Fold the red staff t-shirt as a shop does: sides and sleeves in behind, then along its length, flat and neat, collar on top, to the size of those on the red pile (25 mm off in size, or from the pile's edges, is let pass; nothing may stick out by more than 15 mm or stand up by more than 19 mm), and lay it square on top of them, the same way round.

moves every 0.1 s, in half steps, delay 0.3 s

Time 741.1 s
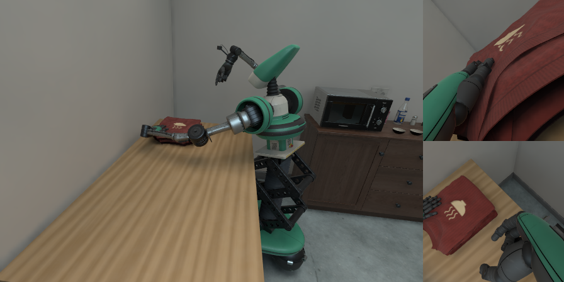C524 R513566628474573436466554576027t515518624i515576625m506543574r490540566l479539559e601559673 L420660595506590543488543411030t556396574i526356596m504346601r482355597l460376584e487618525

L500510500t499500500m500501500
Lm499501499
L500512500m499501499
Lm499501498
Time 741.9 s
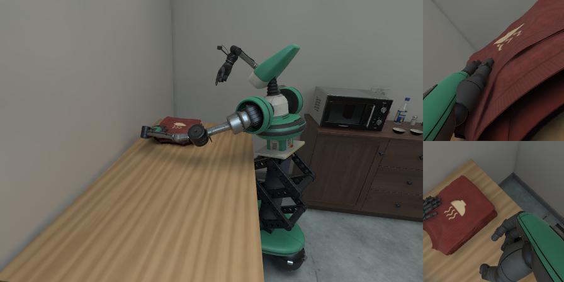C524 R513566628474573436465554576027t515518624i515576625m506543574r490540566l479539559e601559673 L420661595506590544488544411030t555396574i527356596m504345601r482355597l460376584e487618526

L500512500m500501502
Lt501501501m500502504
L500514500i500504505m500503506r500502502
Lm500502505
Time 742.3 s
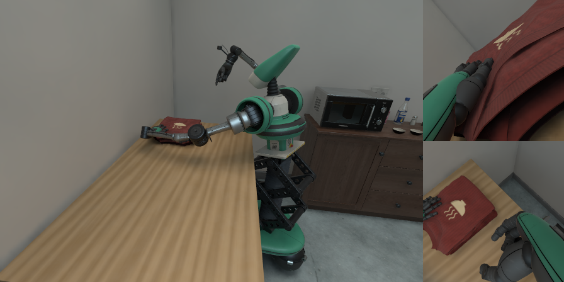C524 R513566628474573436465554576027t515518624i515576625m506543574r490540566l479539559e601559673 L420661595506590543488544411031t555396574i527355595m504344596r482354596l460376584e487618526

Li500505505m500502504r500502502
Lm500503505
Li499505505r500502502
Lt500501502m500504505
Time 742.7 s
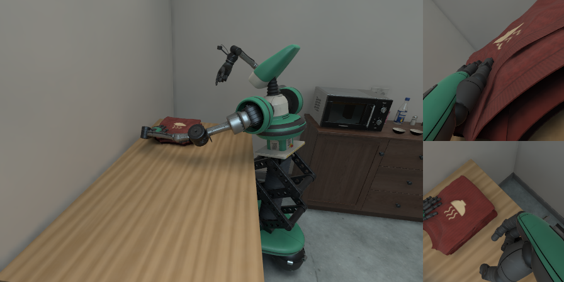C524 R513566628474573436465554576027t515518624i515576625m506543574r490540566l479539559e601559673 L420661595506590544488544411031t555396574i527355596m504345599r482355597l460376584e487618526

Lt499501502m500502503r500502502
L497502500500500500500t498500502
L500496500496500502500t498500501m500502502
L501490498493500502500t497500501i499504505
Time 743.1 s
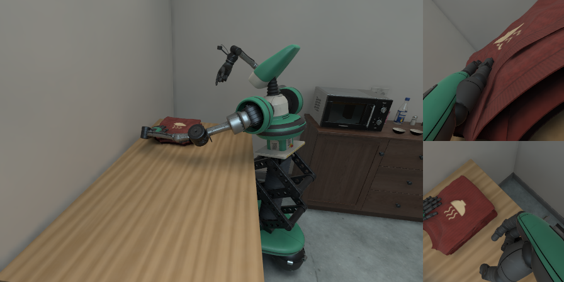C524 R513566628474573436465554576027t515518624i515576625m506543574r490540566l479539559e601559673 L420661595506590544488545411030t555396574i527356596m504345601r482355597l460376584e487618526

L500480497
L501470498m500501500r500499500
L501460498t500499500i500501501m500500498r500499499
L501454498t502499499i501498498m500498496r500499499
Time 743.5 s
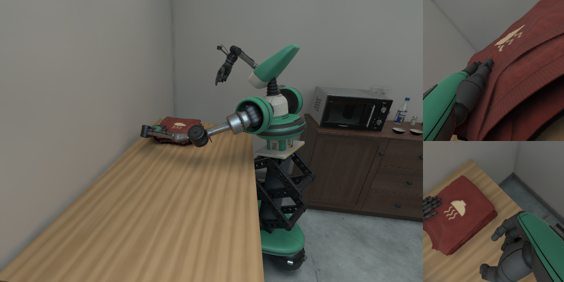C524 R513566628474573436466554576027t515518624i515576625m506543574r490540566l479539559e601559673 L420659595506590543488543411028t553396575i526359599m504348604r483357599l460376584e488618525

L503450497497500500500t503500499i501497496r500498498
L507450495i501497496r500497497
L509448489497498503500
L514448483497498503500r500498497
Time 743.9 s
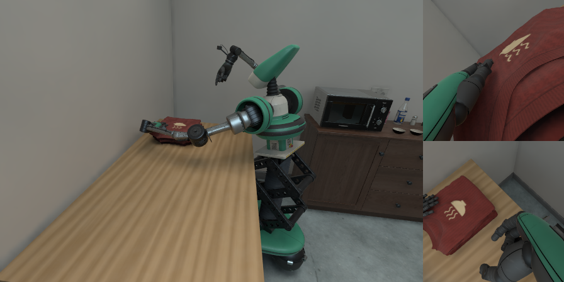C524 R513566628474573436466554576027t515518624i515576625m506543574r490540566l479539559e601559673 L420651595506591542488542410026t554396575i526359600m504351607r483358601l460376584e487616522

L520446477495498503500
L524446476493498505500r500501500e506478447
L525444471493496505500r500501501
L528444468493496505500
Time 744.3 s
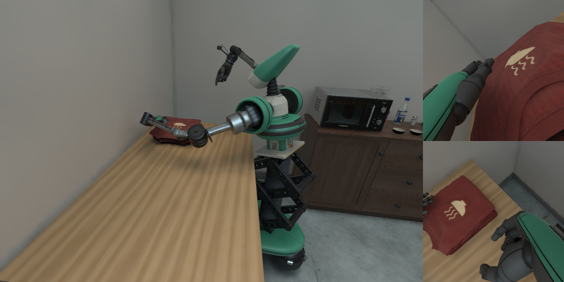C524 R513566628474573436466554576027t515518624i515576625m506543574r490540566l479539559e601559673 L422641593504592540488540409027t555396575i527357597m504350607r483354597l460376584e487614516

L532442467492498506500
L532442467491498508500
L530440468491496508500
L531442471491496508500
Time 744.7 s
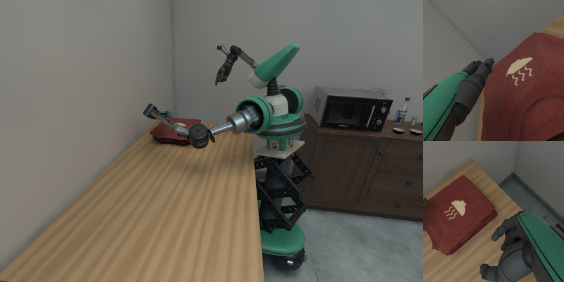C524 R513566628474573436466554576027t515518624i515576625m506543574r490540566l479539559e601559673 L427629587499594535489535407028t555396575i527357597m504350607r483355597l460376584e489610504

L532442472492498509500
L532442472492498509500
L531442471492498509500
L531440471492498509500
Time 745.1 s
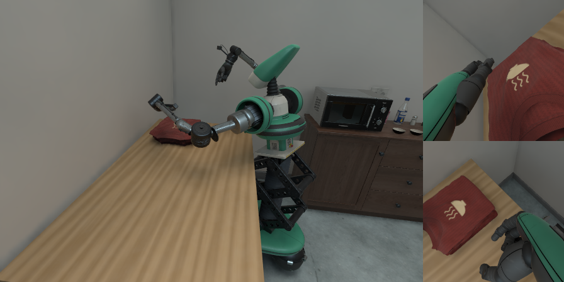C524 R513566628474573436466555576027t515518624i515576625m506543574r490540566l479539559e601559673 L433617580492595529489528405028t555396575i527357597m504350607r483355597l460376584e492603494

L532442472492498509500
L532442472491498511500
L535444472491498511500
L535444472492498509500
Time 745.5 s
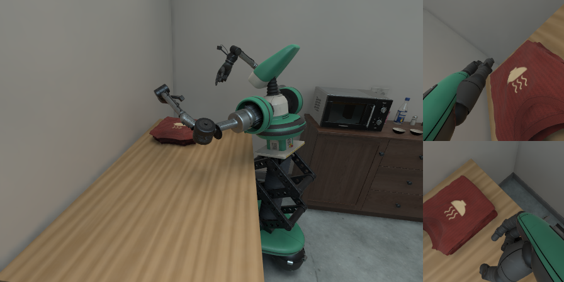C524 R513566628474573436466555576027t515518624i515576625m506543574r490540566l479539559e601559673 L439605575484596523489522403028t555396575i527357597m504350607r483355597l460376584e496596487

L535446472494500510500
L532448472494500510500
L534448474494500510500
L534450474493498508500
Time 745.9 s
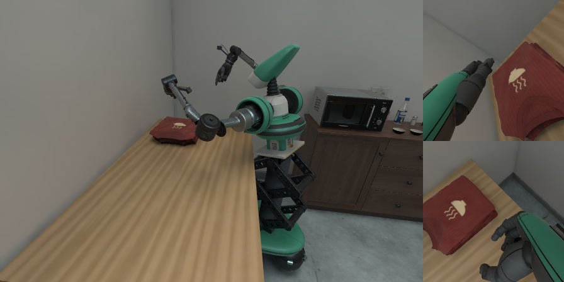C524 R513566628474573436466554576027t515518624i515576625m506543574r490540566l479539559e601559673 L446593569477596517489515402028t555396575i527357597m504350607r483355597l460376584e499589482

L534454474493498508500
L532456475495500509500e507492492
L531456477494500510500e501500498
L530458478493500508500
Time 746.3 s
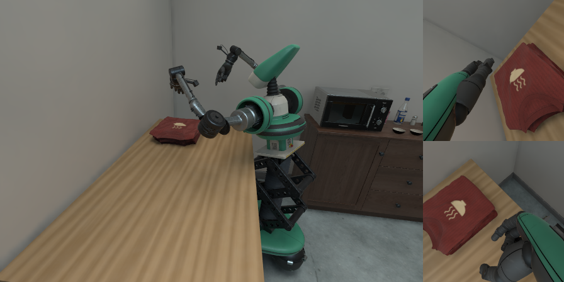C524 R513566628474573436466554576027t515518624i515576625m506543574r490540566l479539559e601559673 L453583563470595513489510401028t555396575i527357597m504350607r483355597l460376584e503583478

L530462478493498508500
L528466480493500508500
L527466481496500507500
L526470483495500506500e479518521
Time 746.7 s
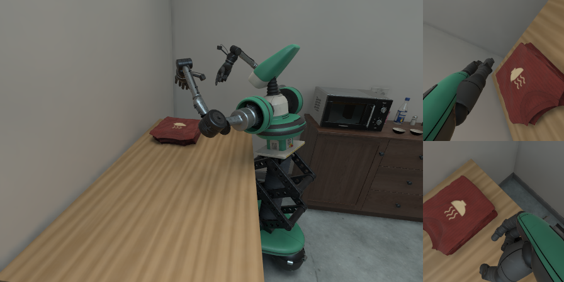C524 R513566628474573436465554576027t515518624i515576625m506543574r490540566l479539559e601559673 L459574559464593509489505401028t555396575i527357597m504350607r483355597l460376584e505582477

L523472483495498506500e469524529
L520476486496498505500e470522532
L514484491497500503500
hold
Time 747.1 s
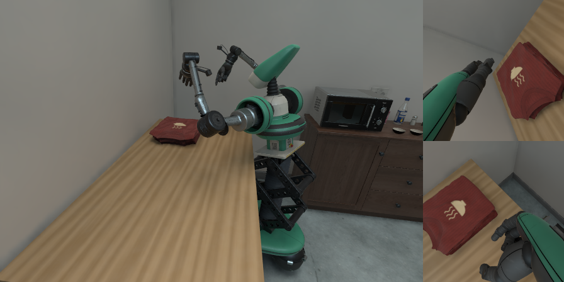C524 R513566628474573436466554576027t515518624i515576625m506543574r490540566l479539559e601559673 L464567555459591506489501401028t555396575i527357597m504350607r483355597l460376584e503583478

hold
hold
hold
hold
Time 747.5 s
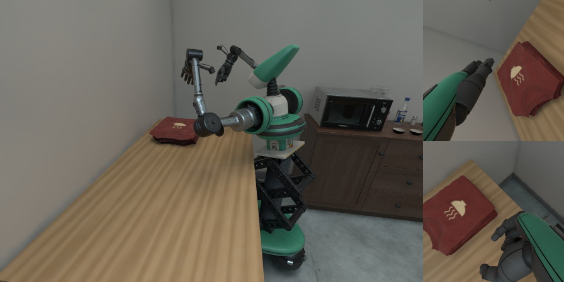C524 R513566628474573436466554576027t515518624i515576625m506543574r490540566l479539559e601559673 L466564553458591504489500401028t555396575i527357597m504350607r483355597l460376584e499586482

L503510500500500497500e521486476
L507522498497498495500e549466453
L510532498497498492500e563456443
L510534498497498492500e558458455
L510540498498498490500e549472466
L508544497496498489500e538482475
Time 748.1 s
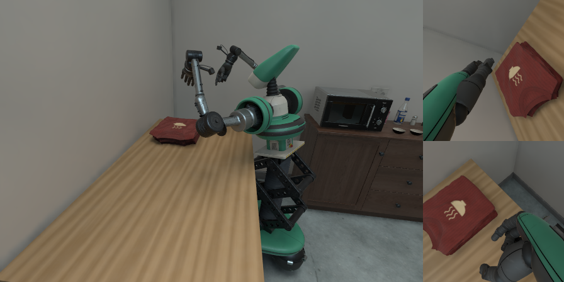C524 R512566628474573436466555576027t515518624i515576625m506543574r490540566l479539559e601559673 L467567553460591503490499401028t555396575i527357597m504350607r483355597l460376584e503584478

L508546497496498489500e529490482
L510550498495498488500e526490485
L510552498493498486500e525488487
L510554498493498486500e521490489
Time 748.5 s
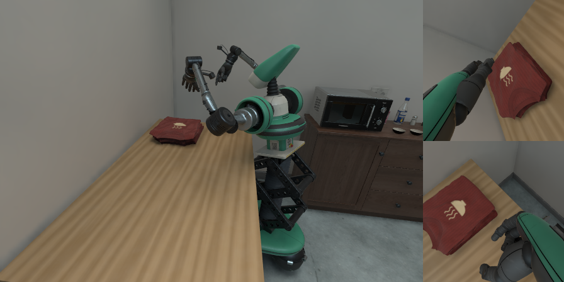C524 R513566628474573436466554576027t515518624i515576625m506543574r490540566l479539559e601559673 L469575552465594500491497400028t555396575i527357597m504350607r483355597l460376584e513577471

L508556499495500488500
L508558499495500488500
L507560498493498486500
L507560498493498486500
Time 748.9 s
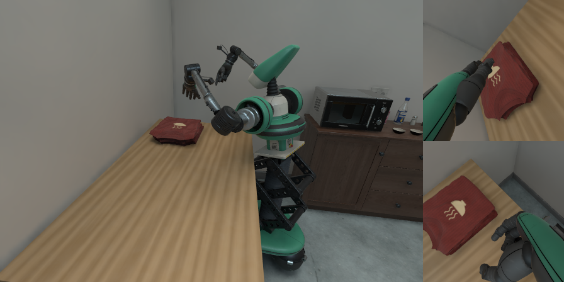C524 R513566628474573436466554576027t515518624i515576625m506543574r490540566l479539559e601559673 L471586552474597496492493401028t555396575i527357597m504350607r483355597l460376584e518575468

L504560498495498488500
L503560500495498488500
L503560500495498490500
L502558501495498490500
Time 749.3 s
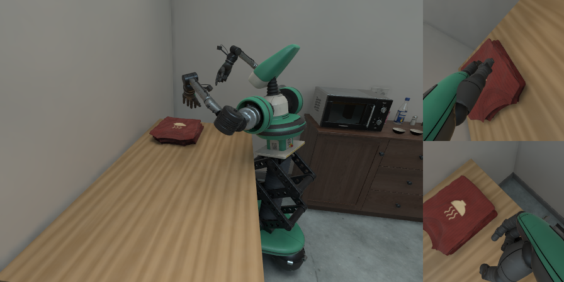C524 R513566628474573436466554576027t515518624i515576625m506543574r490540566l479539559e601559673 L473598551483598491492490401028t555396575i527357597m504350607r483355597l460376584e520574467

L500558500495498493500
L500556500497498495500
L500554500497500495500
L500552500497500495500
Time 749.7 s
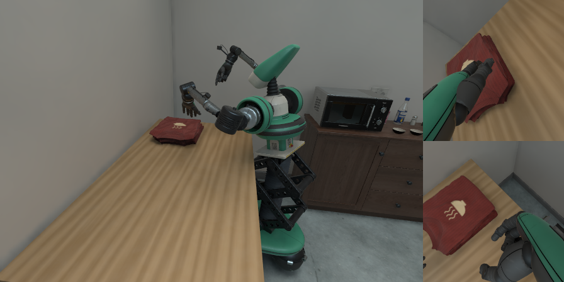C524 R513566628474573436466554576027t515518624i515576625m506543574r490540566l479539559e601559673 L474611551491599487492487401028t555396575i527357597m504350607r483355597l460376584e521574467

L499550502
L499548502498498499500
L500542500498500496500
L500538500
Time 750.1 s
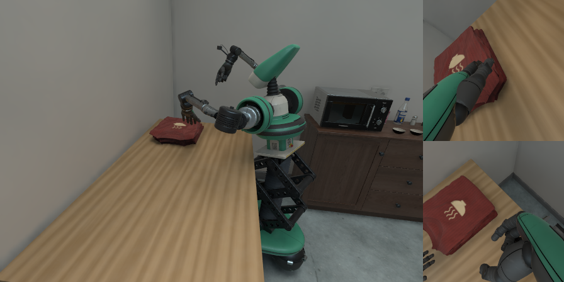C524 R513566628474573436466554576027t515518624i515576625m506543574r490540566l479539559e601559673 L474623551496599485492484402028t555396575i527357597m504350607r483355597l460376584e520574467

L500534500498500499500
L502530501498498499500
L502518501
L500506500
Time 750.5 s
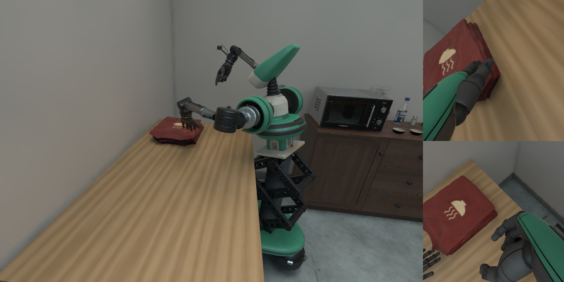C524 R513566628474573436466554576027t515518624i515576625m506543574r490540566l479539559e601559673 L473632551498599483492483402028t555396575i527357597m504350607r483355597l460376584e518574468

hold
hold
hold
L498504499
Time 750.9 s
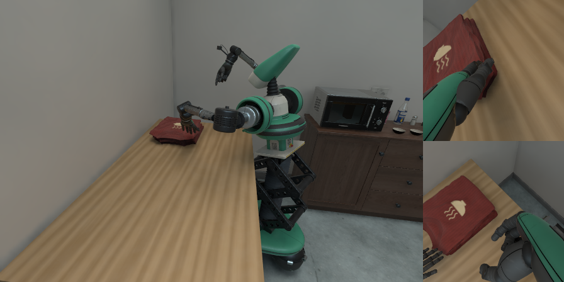C524 R513566628474573436466554576027t515518624i515576625m506543574r490540566l479539559e601559673 L474636551499598483493483402028t555396575i527357597m504350607r483355597l460376584e517574469

L496508499500502500500
L494510500
L494510500
L496510499
L498510499
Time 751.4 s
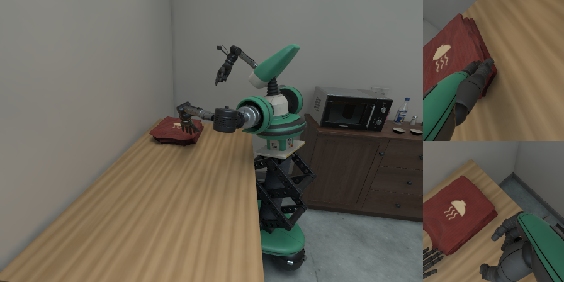C524 R513566628474573436466554576027t515518624i515576625m506543574r490540566l479539559e601559673 L473637551499598483492483402028t555396575i527357597m504350607r483355597l460376584e517575469

L497510500
L497512500
L496512499
L498512499
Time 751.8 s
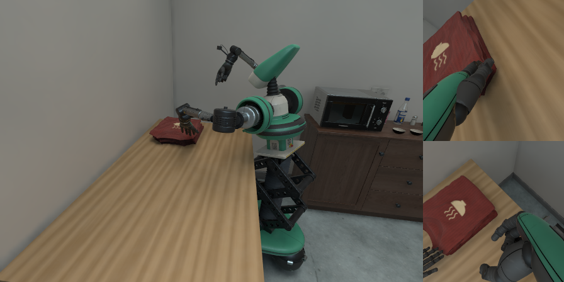C524 R513566628474573436466554576027t515518624i515576625m506543574r490540566l479539559e601559673 L472639551499598483492483402028t555396575i527357597m504350607r483355597l460376584e516575469

L500510500
L500510500
L500510500
L500508500
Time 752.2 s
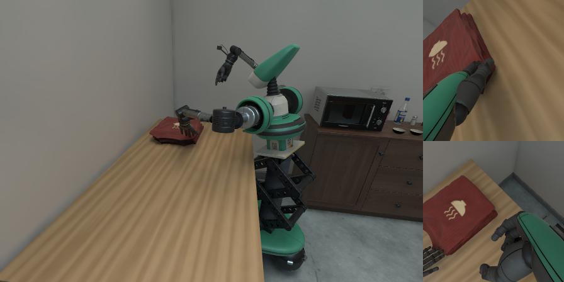C524 R513566628474573436466554576027t515518624i515576625m506543574r490540566l479539559e601559673 L472642551499598483492482402028t555396575i527357597m504350607r483355597l460376584e516576469

L500506500
L500506500m500496495
L500508500m500496495
L500508500m500496494
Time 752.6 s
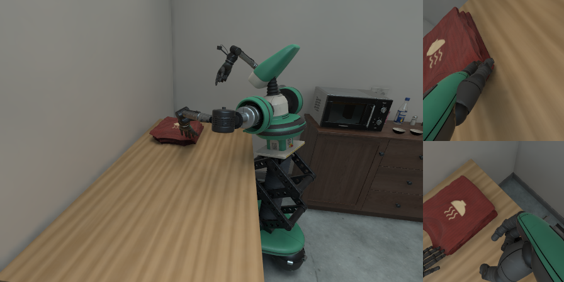C524 R513566628474573436466554576027t515518624i515576625m506543574r490540566l479539559e601559673 L471644551499598483492483402028t555396575i527357597m504350606r483355597l460376584e515576470

L500500500500500500500m500496494
Lm500496493
Lm500496493
Lm500497496
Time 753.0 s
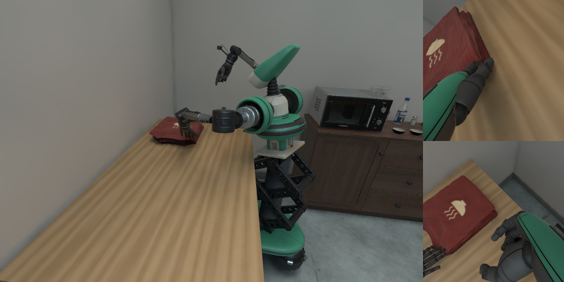C524 R513566628474573436465554576027t515518624i515576625m506543574r490540566l479539559e601559673 L471645551498599484492483402029t555396575i527357597m505348604r483355597l460376584e515576470

Lm500498498
hold
hold
hold
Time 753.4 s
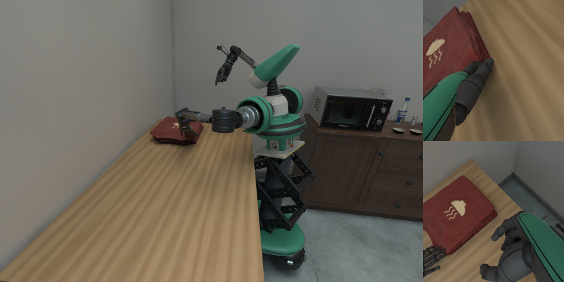C524 R513566628474573436466554576027t515518624i515576625m506543574r490540566l479539559e601559673 L471645551499599483492483402029t555396575i527357597m504347602r483355597l460376584e515576470

L501500498
L501502498
L500502497
L500504497
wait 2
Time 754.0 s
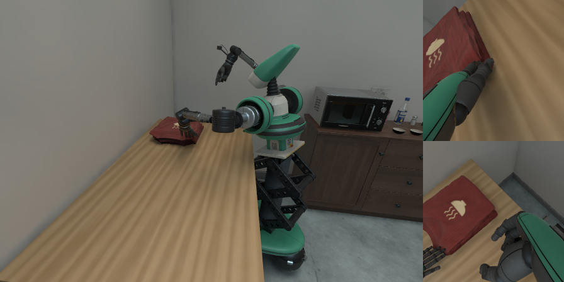C524 R513566628474573436466554576027t515518624i515576625m506543574r490540566l479539559e601559673 L471645551498599483492483402030t555396575i527357597m504345601r483355597l460376584e515576469

hold
L501500498
L500502497m500501501
L500504497
L503504497m500502501
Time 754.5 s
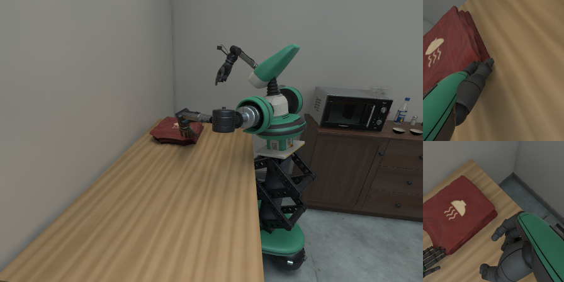C524 R513566628474573436466554576027t515518624i515576625m506543574r490540566l479539559e601559673 L471645550498599483492483402030t555396575i527357597m504345600r483355597l460376584e516576469

L505502497m500504503
L505500497m500505504
L507500498m500505505
L507502498m501505505
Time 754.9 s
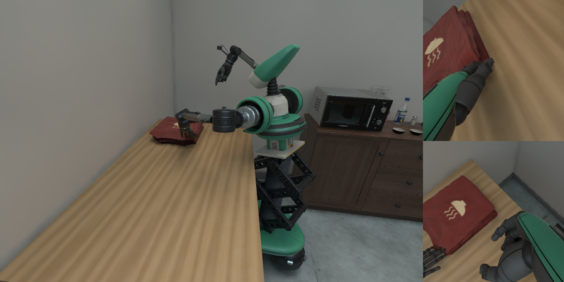C524 R513566628474573436466554576027t515518624i515576625m506543574r490540566l479539559e601559673 L472646550498599483492483402031t555396575i527357597m504344599r483355597l460376584e516575469

L507502498m501504505
L507502498
Lm502504506
Lm503505506
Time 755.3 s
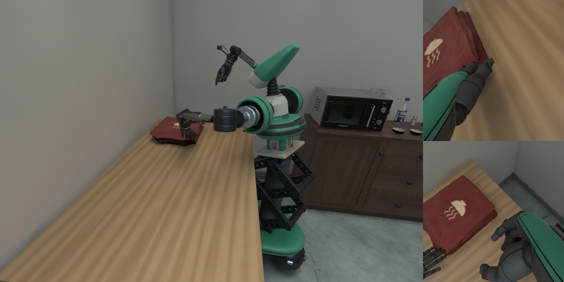C524 R513566628474573436466554576027t515518624i515576625m506543574r490540566l479539559e601559673 L473646550498599484492484402029t555396575i527357597m503346600r483355597l460376584e517575469

L503502500m504504506
hold
Lm505504505
L506504500m505504504
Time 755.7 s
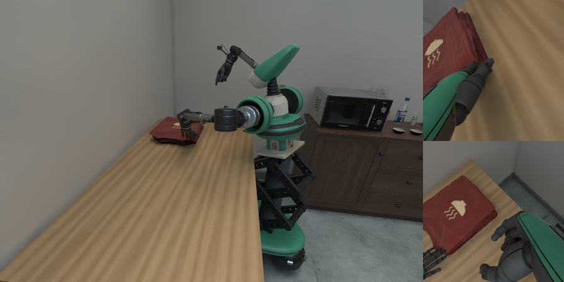C524 R513566628474573436466554576027t515518624i515576625m506543574r490540566l479539559e601559673 L473646549498599484492484402029t555396575i527357597m502347602r483355597l460376584e518574468

L507504498m505503503
L510504498m505504503
L510502498
L510502498
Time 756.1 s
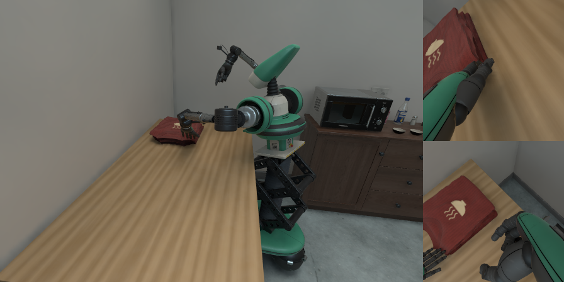C524 R513566628474573436466554576027t515518624i515576625m506543574r490540566l479539559e601559673 L474646549498599485493485401029t555396575i527357597m503347602r483355597l460376584e518574468

L508502499m504504504
hold
hold
Lm504503504
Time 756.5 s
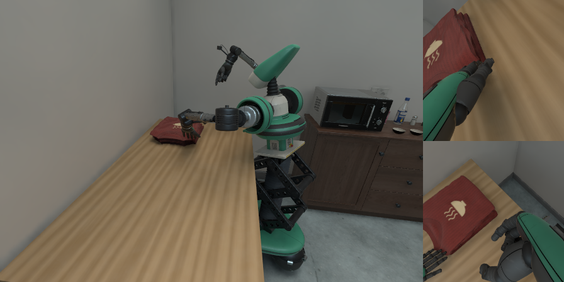C524 R513566628474573436466554576027t515518624i515576625m506543574r490540566l479539559e601559673 L475646549498599484492484402029t555396575i527357597m505347602r483355597l460376584e519573468

Lm503503504
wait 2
L501504498m503503503
L498504499
L497504500
L496502502m502503503
L494502500
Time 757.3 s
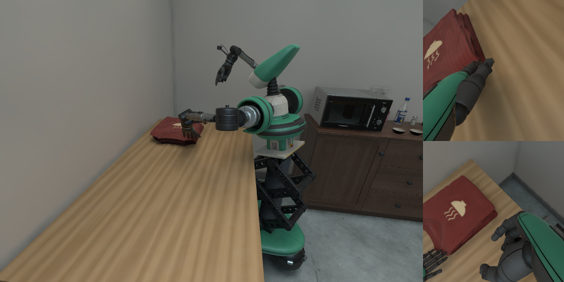C524 R513566628474573436466554576027t515518624i515576625m506543574r490540566l479539559e601559673 L475646549498599485492484402029t555396575i527357597m505347602r483355597l460376584e519573468

L494502500m500502503
L497498500m499502503
L499494502m497502503
L500486503
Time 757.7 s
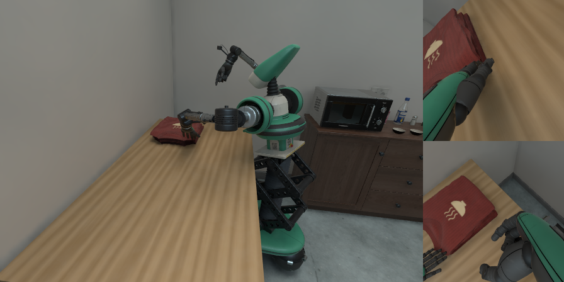C524 R513566628474573436466554576027t515518624i515576625m506543574r490540566l479539559e601559673 L474646549498599484492484402029t555396575i527357597m508347602r483355597l460376584e518574468

L500478503m497501501
L499468502
L500464500m499498498
L500464500m500498497
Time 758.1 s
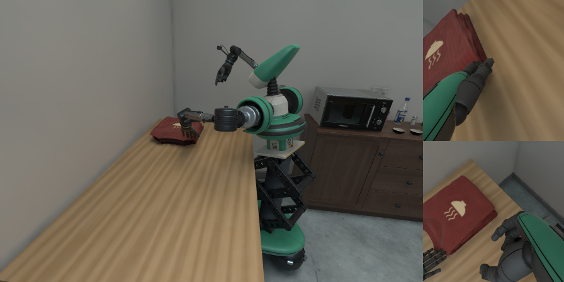C524 R513566628474573436466554576027t515518624i515576625m506543574r490540566l479539559e601559673 L474644550498599484492483402028t555396575i527357597m506349605r483355597l460376584e518574468

L501470498
L500482500
hold
hold
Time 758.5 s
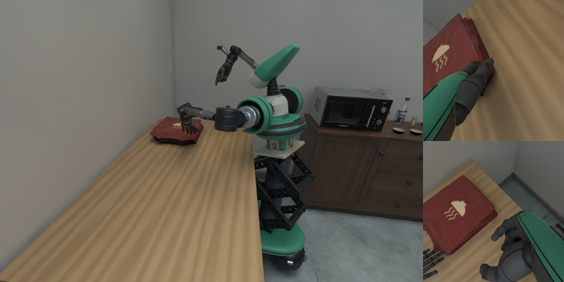C524 R513566628474573436466554576027t515518624i515576625m506543574r490540566l479539559e601559673 L474637550498599483492483402029t555396575i527357597m504347603r483355597l460376584e518573468

hold
L506494505497500500500
L512490511496500502500
L517488517495502503500
L517488520
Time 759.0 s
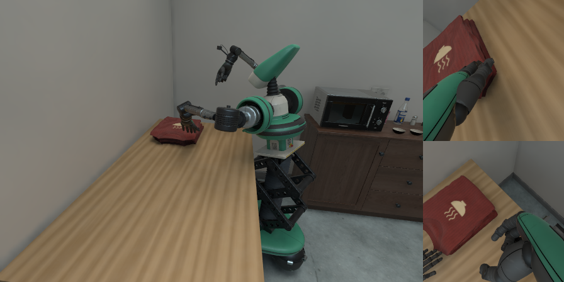C524 R513566628474573436466554576027t515518624i515576625m506543574r490540566l479539559e601559673 L474636550499599483492483402029t555396575i527357597m504347602r483355597l460376584e519573468

L518488521496500502500
L520488523495500503500
L522488527493500502500
L522490530493500502500
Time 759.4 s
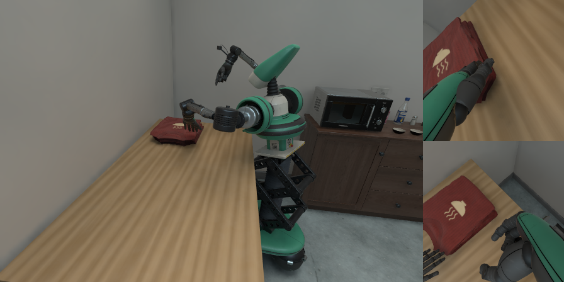C524 R513566628474573436466554576027t515518624i515576625m506543574r490540566l479539559e601559673 L476633553497598480491480402029t555396575i527357597m504347602r483355597l460376584e517574469

L523492528493500505500
L523492531493502505500
L525492532492502503500
L524494534490502505500
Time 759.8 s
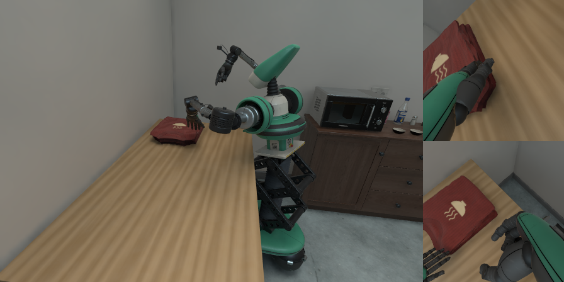C524 R513566628474573436466554576027t515518624i515576625m506543574r490540566l479539559e601559673 L481631558496597476492476403029t555396575i527357597m505347602r483355597l460376584e513576471

L521498534488502505500
L521500537486502507500
L521500540486502507500
L523502541485504508500
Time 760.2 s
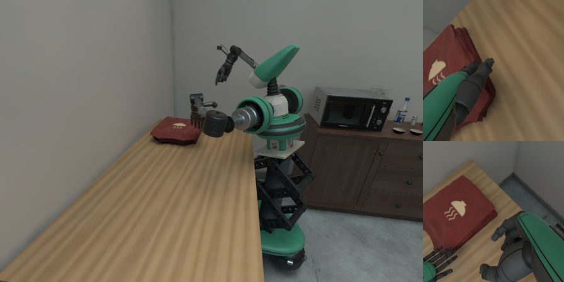C524 R513566628474573436466554577027t515518624i515576625m506543574r490540566l479539559e601559673 L485630565492595471492470405029t555396575i527357597m505347602r483355597l460376584e506582476

L523506541485504508500
L523508541485502508500
L520510538486502507500
L516512533489502506500
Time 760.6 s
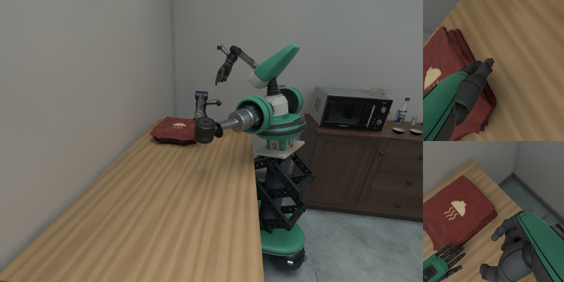C524 R513566628474573437466554577027t515518624i515576625m506543574r490540566l479539559e601559673 L489630572488592462492461408029t555396575i527357597m505347602r483355597l460376584e495596488

L510514525493502505500
L507514519495502503500
L504518514
L502522510
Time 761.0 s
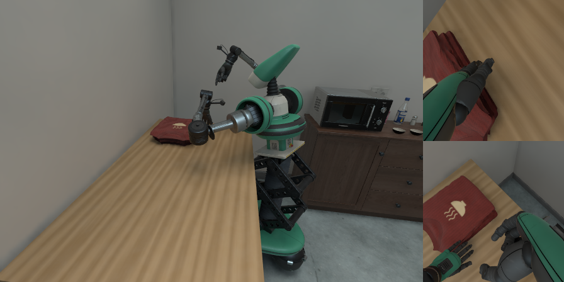C524 R513566628474573436466554577027t515518624i515576625m506543574r490540566l479539559e601559673 L493632580484587453493452413029t555396575i527357597m505347602r483355597l460376584e488605504

L500524506
L499522502
L500514500
L500506500
